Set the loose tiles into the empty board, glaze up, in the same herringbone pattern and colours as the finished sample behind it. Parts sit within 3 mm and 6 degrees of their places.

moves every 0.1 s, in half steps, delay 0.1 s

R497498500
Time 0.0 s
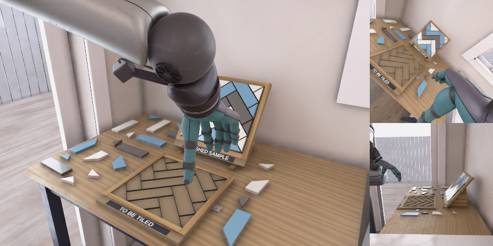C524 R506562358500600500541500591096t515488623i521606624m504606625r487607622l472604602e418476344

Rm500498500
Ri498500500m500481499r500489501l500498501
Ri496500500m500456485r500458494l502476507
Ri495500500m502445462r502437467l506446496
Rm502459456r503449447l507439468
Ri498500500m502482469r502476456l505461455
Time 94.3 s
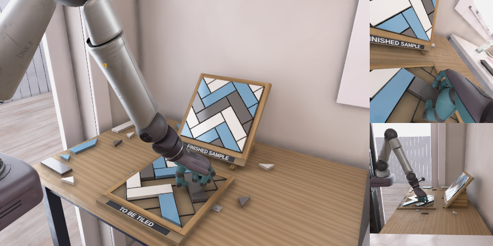C524 R506618417499600505598500519021t517522607i517570608m507545563r490543556l478542551e452487380

Rt500495500i500505500
Rt499493501i499509500m500499503r500499502l500499501
Rt499496500i499506499m500499506r500497503l501498505
Rr500498506l500499503
Rm500500506r500499504l501498504
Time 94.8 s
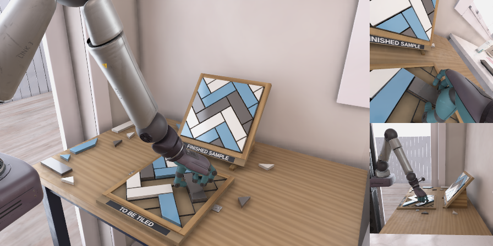C524 R506618417499600505598500518030t516515608i517578608m507544566r490541558l478541553e452487380

Rm500500505l501498503
Rm500500504r500500502
R498490499m500500503r500500502l500500502
R498476499r500500502
R498452499r500500502l500500501
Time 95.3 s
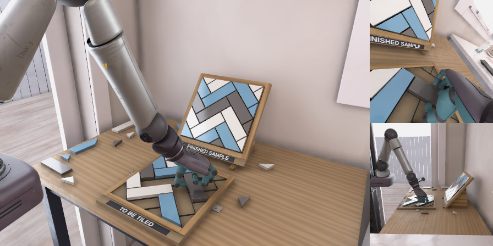C524 R506618417499600505598500518030t516516607i516578607m507544573r490540563l479538558e452487380

R498422499r500500502l500500501
R495406504500498500500r500500502
R492400511500496500500
R490404517500494500500
R487408528500492500500
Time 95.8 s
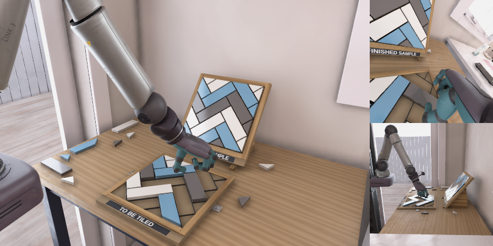C524 R505604417499600504598500519030t516516607i516578607m507544574r490540566l478539559e438478385

R485408538500488500500
R475406563501482498500e384484572
R463402589500474500500e391486552
R453410614498464499500e406490536
R445424632498458499500
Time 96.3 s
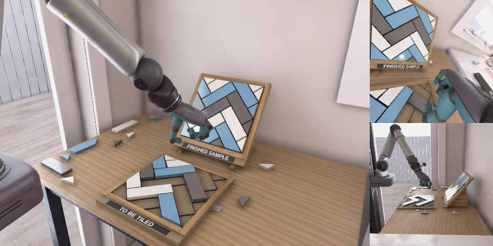C524 R502586427499600504596500529030t516516607i516578607m507544574r490540566l478539559e415473400

R440440646498456499500
R436450651498454499500
R437456654498452499500
R437460654498452499500
R444466657498454499500
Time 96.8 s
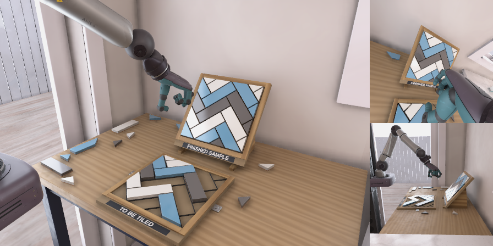C524 R489573459499600502580500559030t516516607i516578607m507544574r490540566l478539559e403473407

R454474661498454499500
R470490666498458499500
R492506666500462497500e535562584
R517528658501470498500e553582594
R542550648501476498500e568600598
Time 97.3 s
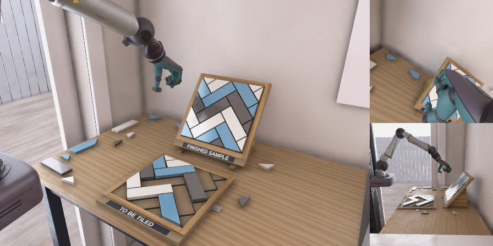C524 R483570493500600499559501580030t516516607i516578607m507544574r490540566l478539559e407482421

R556578631503482500500e580616594
R563602614503488500500
R556628590503492500500
R545644567503494500500
R531652542
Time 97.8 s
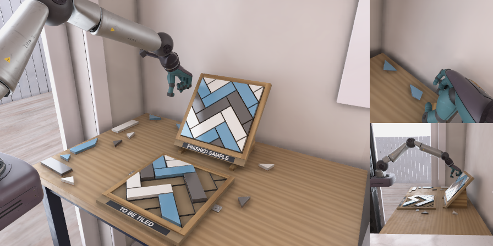C524 R492585516500600499550501586030t516516607i516578607m507544574r490540566l478539559e420502435

R520648524
R512622511
R506590502
R504554498
hold
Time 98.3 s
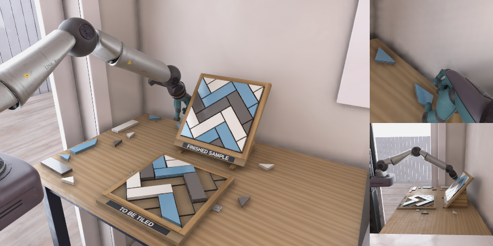C524 R496612522500600500549500587030t516516607i516578607m507544574r490540566l478539559e429520441

R500510497
hold
hold
hold
hold
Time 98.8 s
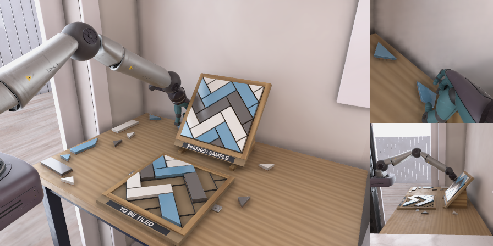C524 R496615522500600500549500587030t516516607i516578607m507544574r490540566l478539559e430522441

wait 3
R500512497
R501524498
R501532498
R501528498
R500518497
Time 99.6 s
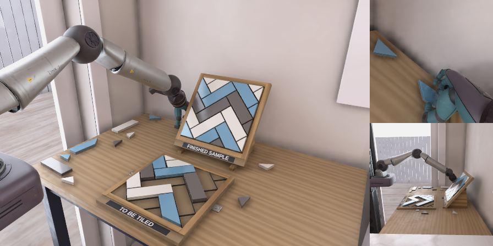C524 R496619522500600500549500587030t516516607i516578607m507544574r490540566l478539559e431524442

hold
hold
hold
hold
Rt500504499i500495500
hold
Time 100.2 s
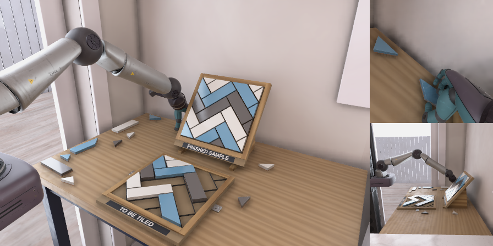C524 R496621522500600500549500587029t516516607i516577607m507544574r490540566l478539559e431525442

Rt500505499i500495500
Rt501504500i501495500
Ri501495500
Rt501502500i501495500
Rt500498500i499500500
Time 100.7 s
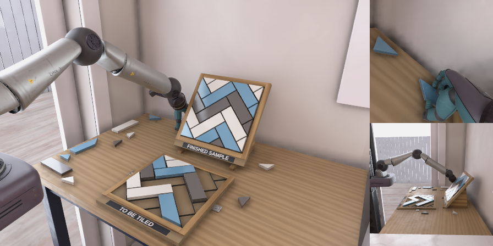C524 R496621522500600500549500587020t517521607i517570608m507544574r490540566l478539559e431525442

Rt499501499i500498499m500500499r500500499
Rt499504498i500496498m500500497r500500497l501501498
Rt500507499i501493498l501501497
R500496497m500500497r500500497
R500492497t501505499i501494499m500500497r500500497l501500498
R500482497t501504499i501496499m500500497r500500497l500500498
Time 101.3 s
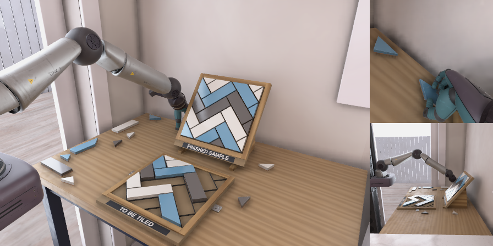C524 R496621522500600500549500587013t517526606i518564606m507544571r490540563l479540556e431525442

R500472497t501501501i500498502m499500504r500500504l500499504
R498472496t500502501i500498502
Rt500503501i500497502l500500504
Rt500504501i500496501
Rt500505500i500495500
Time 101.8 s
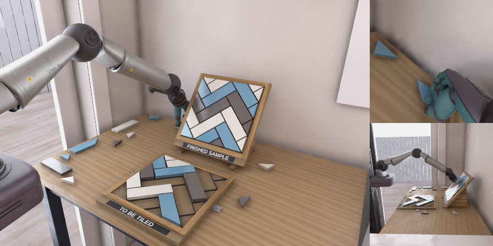C524 R496617522500600500549500587006t517530606i518560608m506543574r490540566l479539560e430522441

Rt500504500i500495500
Rt500503500i501495500
Rt500503500i501495500
Rt500503500
R500494497t500490500i498515499
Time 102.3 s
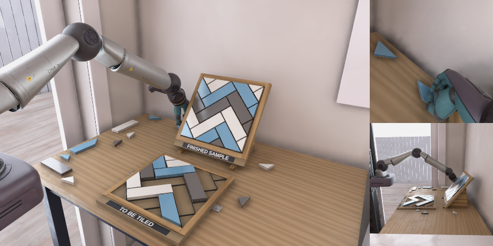C524 R496617522500600500549500587000t518536607i519553608m506543574r490540566l479539560e430522441

R500484497t498480500i497523499
R500476500500498500500t497481501
R499474502500496500500t498489501i498513500
R500482503500494500500t500496500
R500500500
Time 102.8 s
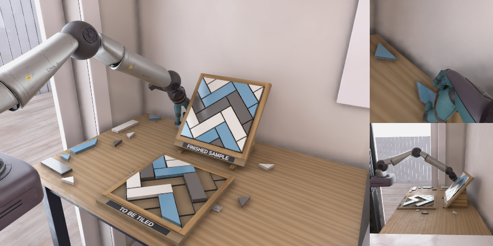C524 R496614522500600500548500588027t515517608i516575608m506544574r490540566l479539560e430521441

R500512500
R500514497
hold
R500502497
hold
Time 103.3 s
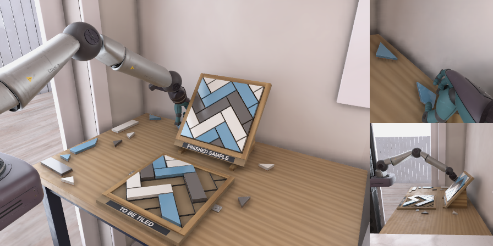C524 R496615522500600500547500589029t516516607i516578608m506544574r490540566l479539560e431522441

hold
R500508497
R500516497
R500526497
R500528497
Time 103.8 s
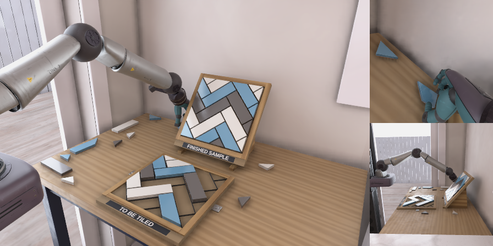C524 R496617522500600500547500588029t516516607i516578608m506544574r490540566l479539560e431522441

R500524497
R498516499
R498510499
hold
hold
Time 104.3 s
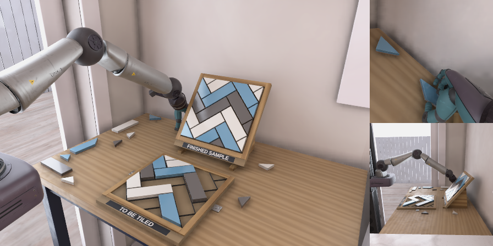C524 R496621522500600500547500588029t516516607i516578608m506544574r490540566l479539560e432525441

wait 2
Rt501506499i501496500
hold
Ri501495500
Ri500495500
Rt500501500i500495500
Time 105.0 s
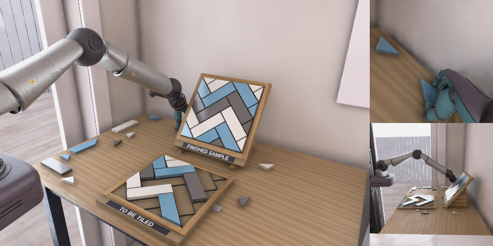C524 R496621522500600500547500588022t517522606i517574608m506544574r490540566l479539560e432525441

Rt499500500i500495500
Rt499498500i500499499
Rt500501499i501497498m501500498r500500498l500500498
Rt501505499i501496498m501500497r500500497
Rt501507498i501493498m500500497l501500497
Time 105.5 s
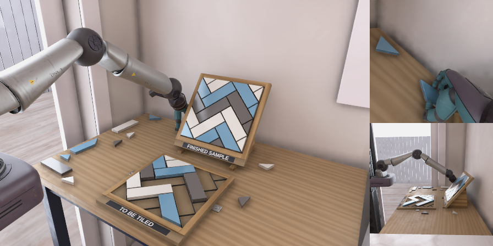C524 R496621522500600500547500588021t516521606i517570607m506544574r490540566l479539559e432525441

R500496497m500500497r500500497
R500492497t500506498m500500497r500500497l501501497
R500484497m500500497r500500497
R500472497m500500497r500500497l500500498
R496462495m500500497r500500497l500500498
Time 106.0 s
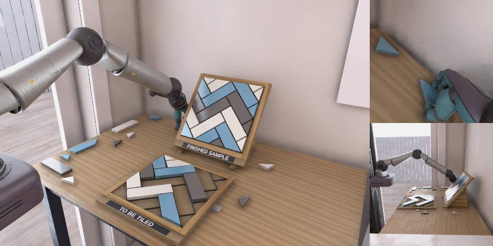C524 R496621522500600500547500588020t517522607i517570608m506544569r490540561l479540555e432525441

R493452490
R485446480500498500500m500500497r500501498l500501498
R476440468500496500500
R468438455500494500500
R459436444500492500500m500501498r499501499l500501499
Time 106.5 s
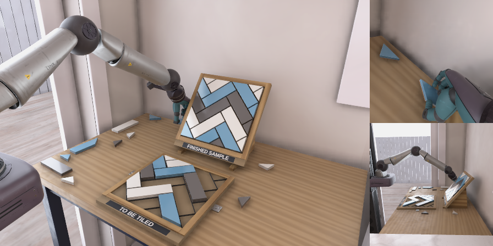C524 R494610519500600500546500589020t517522607i517570608m506544564r490541558l479541552e429513437

R451436431500492500500
R442434419500490500500e475400438
R437438406499488502500r500501499
R437444389499484502500
R444456369499480502500
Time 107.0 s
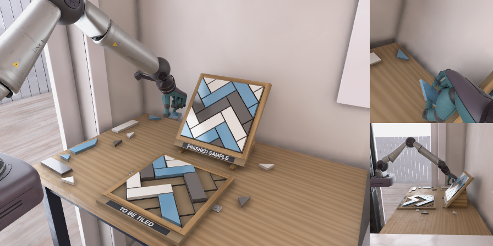C524 R484599506500600501540499591021t517522607i517570608m506545562r490542557l478542551e426496427

R451470352499478502500
R462488340499474502500
R471504334499472502500e543450371
R483518331500472500500e547466376
R491526331502472501500e545480385
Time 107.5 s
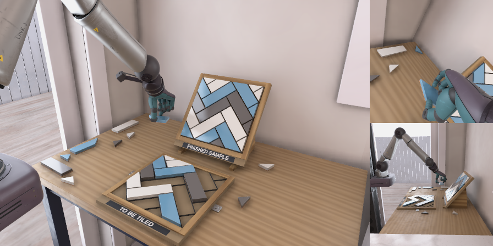C524 R475594478500600500526500597021t517522607i517570608m506545562r490542556l478542551e431480402

R495532332500472503500
R497534333500472503500
R497536333499470502500
R498536331500470500500
R498536331500472500500
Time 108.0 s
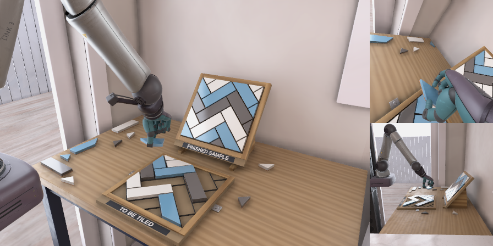C524 R474600444499600500507500600021t517522607i517570608m506545562r490542556l478542551e438477381

R497538333499472502500
R496538340499472502500
R497540350499474502500
R498538376499478502500t498505498i501492497r500501499
R498536410
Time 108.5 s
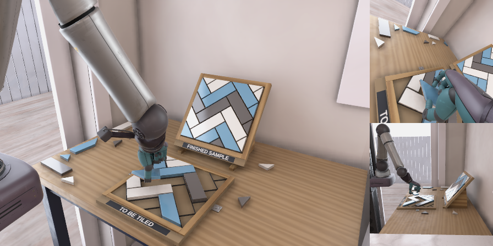C524 R473608411499600500487500599021t517522607i517570608m506545562r490542556l478542551e443479367

R498528444500490500500
hold
R498506489500498500500
R498502496
hold
